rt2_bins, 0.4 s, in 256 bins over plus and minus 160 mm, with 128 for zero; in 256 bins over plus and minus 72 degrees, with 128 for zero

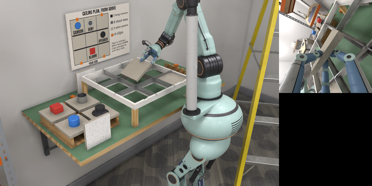R 397 77 218, 0 89 -45, 0 -45 -89, 20, tips 0 -17 147, 15 9 146, -16 9 146. Base. Camera -790 1264 891, 63 -62 -47, -70 -72 0

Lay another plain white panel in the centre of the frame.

0 127 127 103 134 127 128 245 128 128 128 128 128 128 128 128 128 128 128 128
